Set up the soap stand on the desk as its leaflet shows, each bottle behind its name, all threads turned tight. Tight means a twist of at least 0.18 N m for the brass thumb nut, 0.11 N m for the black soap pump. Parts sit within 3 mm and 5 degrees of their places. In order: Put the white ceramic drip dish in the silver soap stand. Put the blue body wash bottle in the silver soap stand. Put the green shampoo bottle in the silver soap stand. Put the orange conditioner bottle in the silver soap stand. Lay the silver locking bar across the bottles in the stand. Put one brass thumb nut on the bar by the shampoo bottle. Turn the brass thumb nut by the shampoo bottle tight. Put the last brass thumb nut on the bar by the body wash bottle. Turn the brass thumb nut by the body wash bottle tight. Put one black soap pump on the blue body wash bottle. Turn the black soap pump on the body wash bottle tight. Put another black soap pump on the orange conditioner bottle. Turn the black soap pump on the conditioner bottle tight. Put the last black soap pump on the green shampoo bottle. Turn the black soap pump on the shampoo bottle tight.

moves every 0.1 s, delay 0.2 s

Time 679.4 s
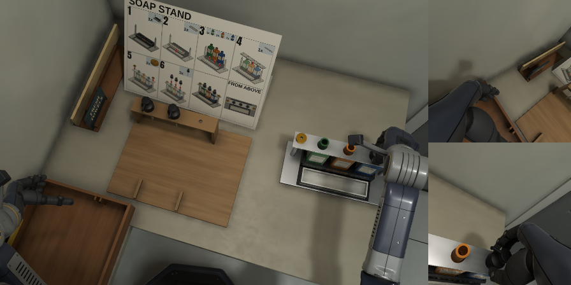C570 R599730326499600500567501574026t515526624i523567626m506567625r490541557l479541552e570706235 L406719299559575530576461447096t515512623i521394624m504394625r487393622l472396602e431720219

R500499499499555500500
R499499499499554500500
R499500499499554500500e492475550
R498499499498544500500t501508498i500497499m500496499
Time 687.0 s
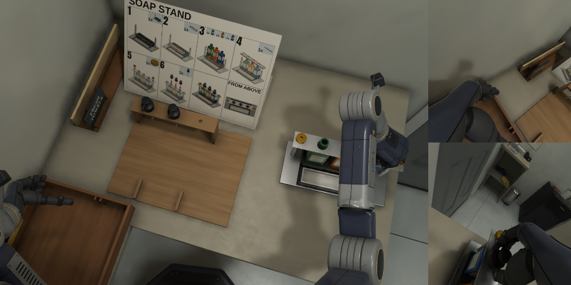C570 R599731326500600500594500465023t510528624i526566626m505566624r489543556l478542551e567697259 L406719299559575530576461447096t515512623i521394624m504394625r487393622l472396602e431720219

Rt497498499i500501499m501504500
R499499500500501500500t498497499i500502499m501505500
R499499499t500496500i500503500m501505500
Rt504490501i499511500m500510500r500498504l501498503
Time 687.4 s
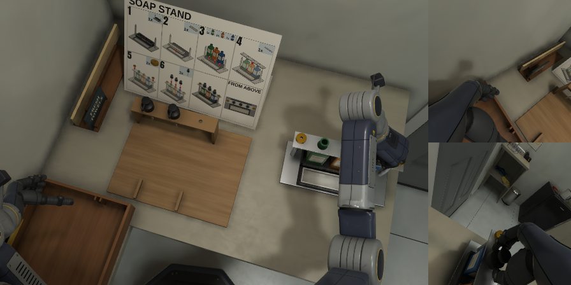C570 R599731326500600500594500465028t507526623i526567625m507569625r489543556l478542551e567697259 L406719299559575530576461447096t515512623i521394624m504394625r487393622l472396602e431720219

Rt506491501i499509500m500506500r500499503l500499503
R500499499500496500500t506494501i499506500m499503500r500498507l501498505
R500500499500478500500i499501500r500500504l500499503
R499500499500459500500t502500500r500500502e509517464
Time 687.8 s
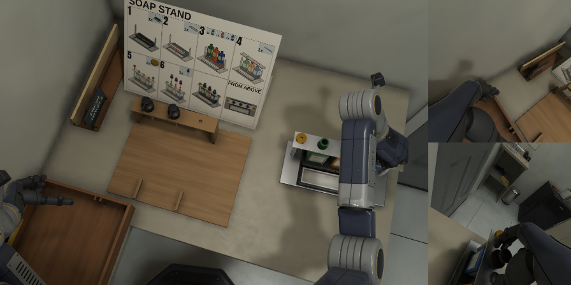C570 R599731326500600500594500465046t511517624i525577625m507578625r490542559l478541554e567697259 L406719299559575530576461447096t515512623i521394624m504394625r487393622l472396602e431720219

R499499498500450500500r500500502l500500502
R499499498501449500500t501500500
R499499499501449500500r500500502e507509461
R499499500500449500500r500500502l501500502
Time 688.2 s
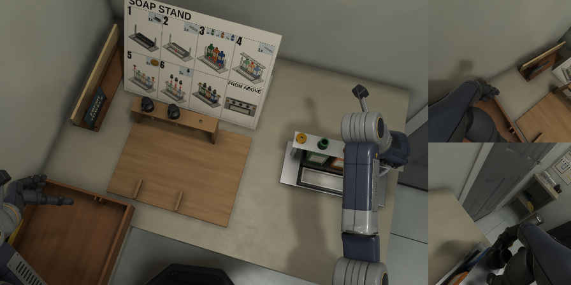C570 R599731326500600499597500526047t514516624i524578625m506578625r490541563l478539557e570705242 L406719299559575530576461447096t515512623i521394624m504394625r487393622l472396602e431720219

R500499499500449501500
R500499499501448501500
R500499499501449501500r500499501e519486488
R500499499501449501500
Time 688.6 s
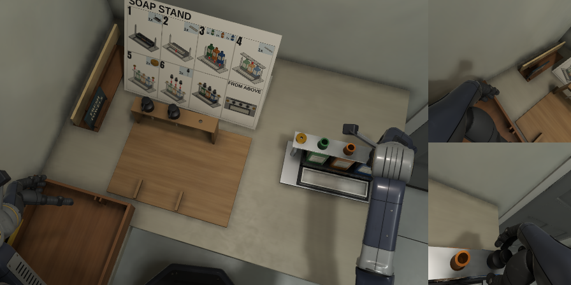C570 R599731326500600498550501587047t515516624i524578625m506578625r490541565l479539559e574704230 L406719299559575530576461447096t515512623i521394624m504394625r487393622l472396602e431720219

R501499499501449501500
R501499500501449501500
R500498500500449501500
R499497500500452501500
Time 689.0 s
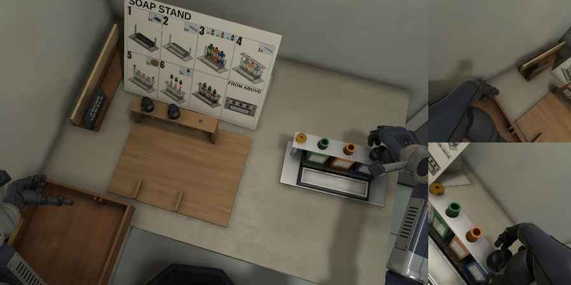C570 R600731326501600499474501597047t515516624i524578625m506578625r490540566l479539559e583694233 L406719299559575530576461447096t515512623i521394624m504394625r487393622l472396602e431720219

R498497500501470501500
R498498499501490500500
R499498498
hold
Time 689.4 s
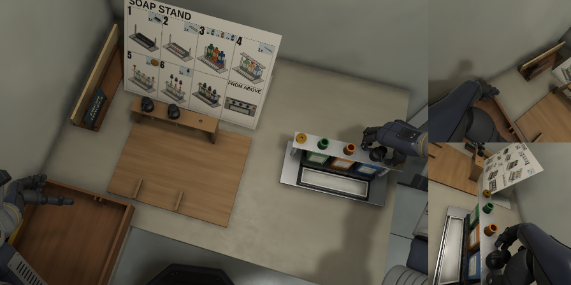C570 R599731326499600499427500568047t515516624i524578625m506578625r490540566l479539559e587686243 L407720299559575530576461447096t515512623i521394624m504394625r487393622l472396602e431720219

hold
hold
R499500500
hold
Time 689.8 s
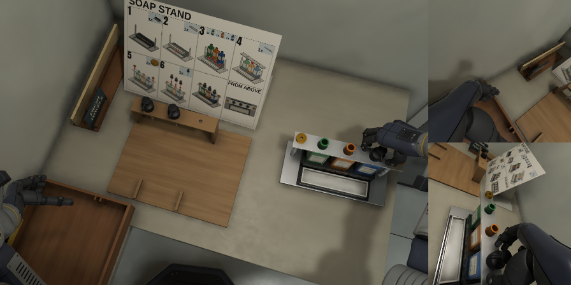C570 R599731326500600500427500568047t515516624i524578625m506578625r490540566l479539559e587686243 L406719298559575530576461447096t515512623i521394624m504394625r487393622l472396602e431720219

R499498499
R499492499
R499484499
R499471499e507488500
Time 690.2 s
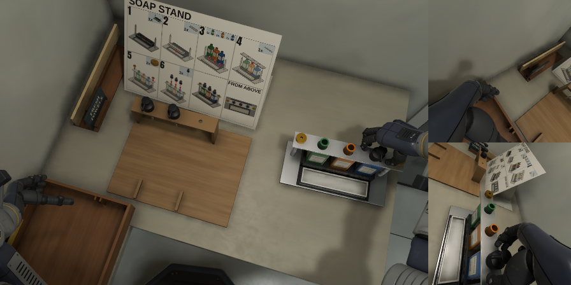C570 R599731326500600500427500568047t515516624i524578625m506578625r490540566l479539559e587686243 L406719299559575530576461447096t515512623i521394624m504394625r487393622l472396602e431720219

R497460499t500503500i500497500m500497500e509484500
R490454501500501500500t501505500i500498500m500499500r500500499e508485501
R481454504500502500500t500503500i500498500m500498500r501500500
R467467507500504500500t500504500i500498500m500498500r500500499
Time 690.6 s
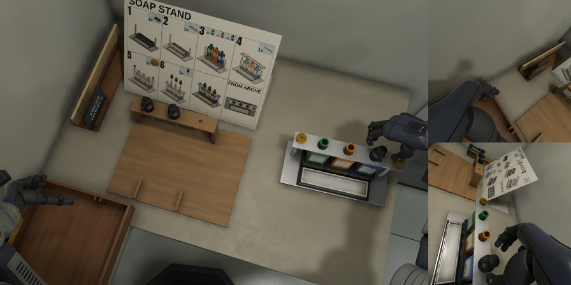C570 R599717326500600500427500568044t515517624i524576625m506576625r490540566l479539559e590680243 L407719299559575530576461447096t515512623i521394624m504394625r487393622l472396602e431720219

R454483510500506500500t500499500i499500500m500501500r500500501
R448497512500507500500t500499500m500500501
R448505512500507500500e491514504
R448508512500506501500m500499500e490513505
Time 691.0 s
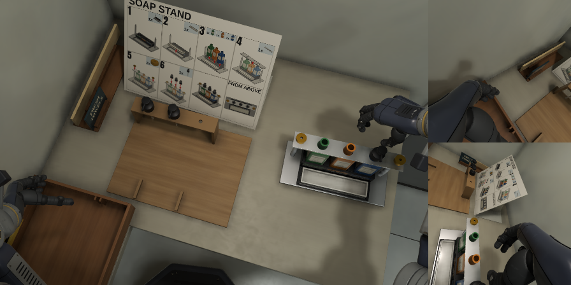C570 R583705330501600500432500573040t515520624i523575625m506575625r490540566l479539559e588683244 L406719299559575530576461447096t515512623i521394624m504394625r487393622l472396602e431720219

R448507511500506501500i501500500e489512508
R447507511500507500500r500500499e488510511
R447507512500507500500e487509513
R448507512501507500500e486507515
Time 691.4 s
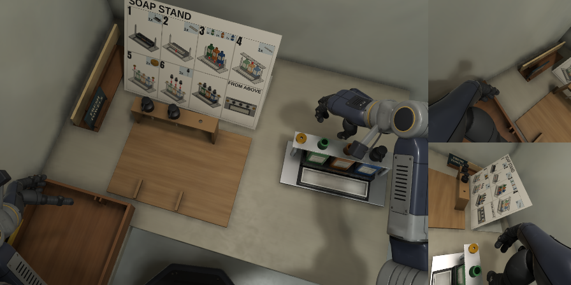C570 R560708336500600499440501580041t515519624i524575625m506575625r490540567l479539560e583688248 L406719299559575530576461447096t515512623i521394624m504394625r487393622l472396602e431720219

R448507512501507500500
R448508511500506500500
R448508511500506500500
R448507512501507500500
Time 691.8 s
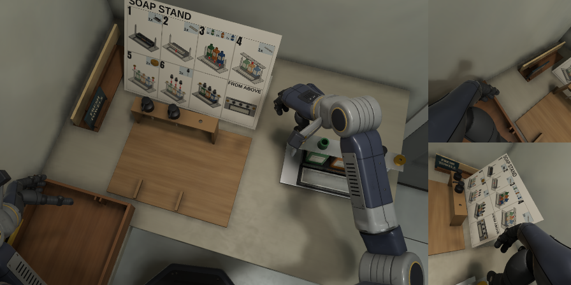C570 R537712342500600499448501586041t515519624i524575625m506575625r490540566l479539559e577691256 L406719299559575530576461447096t515512623i521394624m504394625r487393622l472396602e431720219

R448507511501507500500e480499524
R449508511500507500500e478496525
R449507512500507500500e474496525
R448507511501506500500e470496525
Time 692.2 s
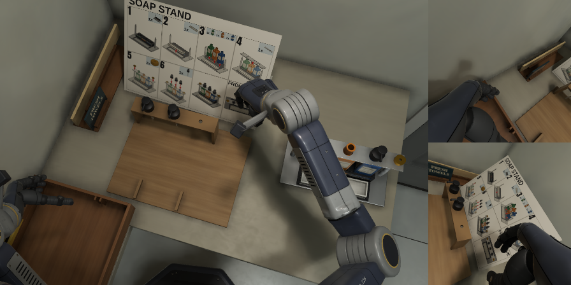C570 R514716347500600499458501591041t515519624i524575625m506575625r490540566l479539559e567690266 L406720299559575530576461447096t515512623i521394624m504394625r487393622l472396602e431720219

R449507511501506500500e468495524
R449507511501507501500e465493524
R450508511501507501500
R454511510500506500500
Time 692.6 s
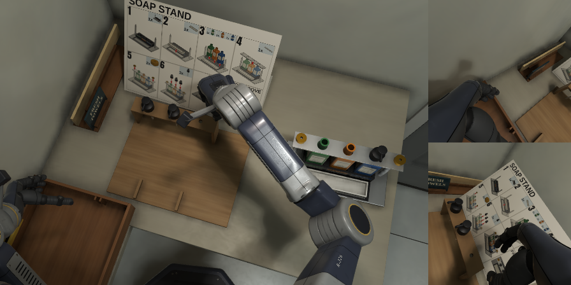C570 R491719353500600499467501594041t515519624i524575625m506575625r490540566l479539559e553688278 L406719299559575530576461447096t515512623i521394624m504394625r487393622l472396602e431720219

R461513509500505500500
R475514505501503500500
R490512501
R498507499
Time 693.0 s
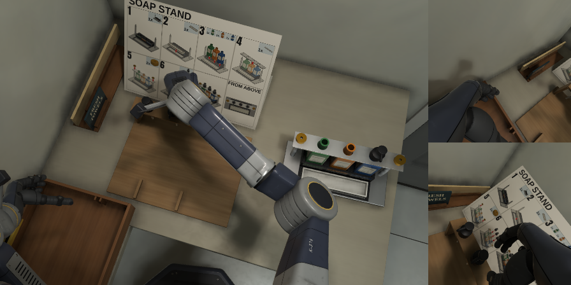C570 R471725357500600499475501597041t515519624i524575625m506575625r490540566l479539559e538686283 L406720299559575530576461448096t515512623i521394624m504394625r487393622l472396602e431720219

hold
hold
R501499499500501500500
hold
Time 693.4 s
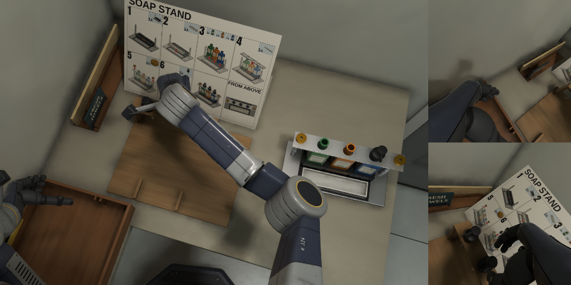C570 R470727358500600500475500597041t515519624i524575625m506575625r490540566l479539559e537686283 L406719299559575530576461447096t515512623i521394624m504394625r487393622l472396602e431720219

hold
hold
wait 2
R502500499
hold
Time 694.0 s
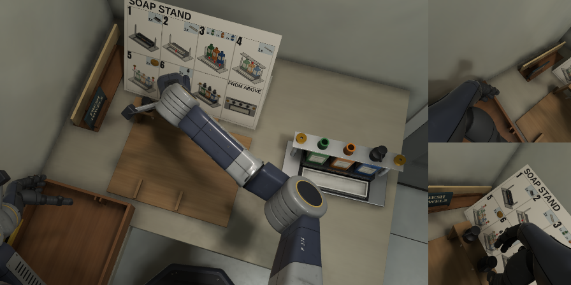C570 R470727358500600499476501597041t515519624i524575625m506575625r490540566l479539559e537686283 L406720299559575530576461447096t515512623i521394624m504394625r487393622l472396602e431720219

hold
hold
R500504499
R500511499
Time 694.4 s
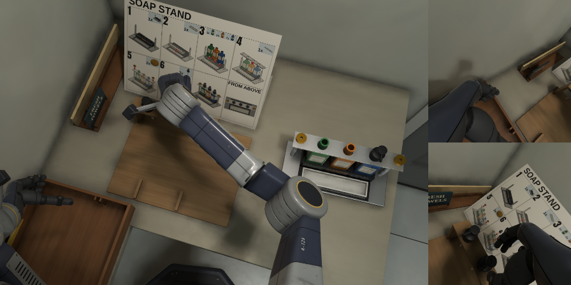C570 R470728358500600499476501597041t515519624i524575625m506575625r490540566l479539559e538687283 L406720299559575530576461447096t515512623i521394624m504394625r487393622l472396602e431720219

R500519498501499500500
R501524498e500507496
R501521499
R501513500t500504500i500496500m500496500
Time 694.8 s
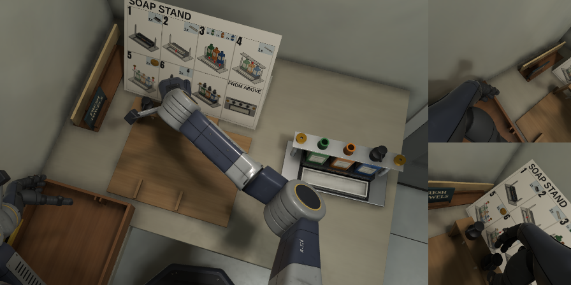C570 R470736358500600500475500597041t515519624i524575625m506575625r490540566l479539559e537689281 L406720299559575530576461447096t515512623i521394624m504394625r487393622l472396602e431720219

R500506499t500511500i500489500m500489500
Rt500504500i499498500m500498500
Rt500501500i500498500m500498500
Rt500503499i500498499m500498499
